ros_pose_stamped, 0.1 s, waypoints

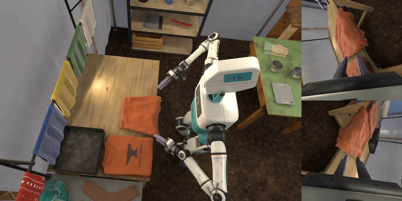R 372 -253 893, 67 51 -54, 44 31 84, 35. L 381 170 892, 65 -54 -53, -42 33 -85, 36. Base. Camera 487 595 2304, -3 -46 -89, -100 -5 6
right_pose: {position: {x: 0.3718, y: -0.2531, z: 0.8928}, orientation: {x: 0.396, y: 0.782, z: 0.432, w: 0.210}}
right_gripper: {position: 0.0347}
left_pose: {position: {x: 0.3814, y: 0.1697, z: 0.8917}, orientation: {x: -0.375, y: 0.791, z: -0.440, w: 0.202}}
left_gripper: {position: 0.0356}
base: {forward: 0.0000, left: 0.0000, turn_left: 0.000}

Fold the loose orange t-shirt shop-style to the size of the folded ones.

right_pose: {position: {x: 0.3692, y: -0.2538, z: 0.8910}, orientation: {x: 0.400, y: 0.781, z: 0.431, w: 0.211}}
left_pose: {position: {x: 0.3793, y: 0.1711, z: 0.8905}, orientation: {x: -0.379, y: 0.790, z: -0.436, w: 0.202}}
left_gripper: {position: 0.0347}
base: {forward: 0.0000, left: 0.0000, turn_left: 0.001}
